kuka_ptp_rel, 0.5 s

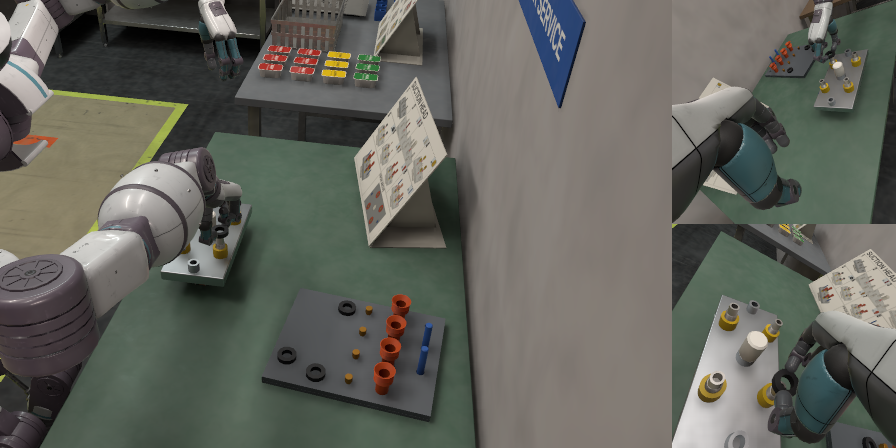R joints 133 30 -100 121 80 -47 27, 568 129 127, 1 0 -100, 35 94 0, 16, tips 24 32 133, 26 83 135, 8 55 80. L joints 105 109 -53 110 126 -79 -39, 452 579 303, 0 0 -100, -71 71 0, 50, tips 21 -23 153, 30 -93 155, 6 -94 154. Torso joints 375. Base. Camera 888 -952 981, -6 81 -59, 99 12 6

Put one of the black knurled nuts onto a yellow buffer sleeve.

R: PTP_REL {A1 -1.64, A2 0.03, A3 -0.77, A4 0.10, A5 -2.43, A6 0.56, A7 0.59}
R: GRIP(1.1)
L: GRIP(49.3)
